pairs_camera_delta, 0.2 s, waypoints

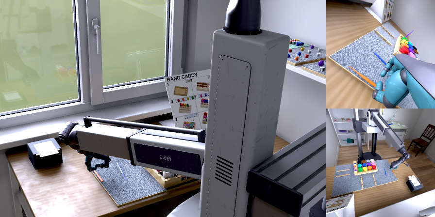R -261 250 1753, -3 91 41, 87 -18 46, 2, tips 18 33 104, 18 63 105, 7 36 87, -8 31 78, -18 32 71. Base. Camera 1000, 3 -91 -41

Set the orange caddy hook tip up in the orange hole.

position x=-5 y=-4 z=+0 rotation rx=+0.5 ry=+0.4 rz=+0.3 grip=-1 thumb thumb_x=+0 thumb_y=+0 thumb_z=+0 index index_x=+0 index_y=+0 index_z=+0 middle middle_x=+0 middle_y=+0 middle_z=+0 ring ring_x=+0 ring_y=+0 ring_z=-1 little little_x=+0 little_y=+0 little_z=+1 | base forward=+0 left=+0 turn_left=+0.0
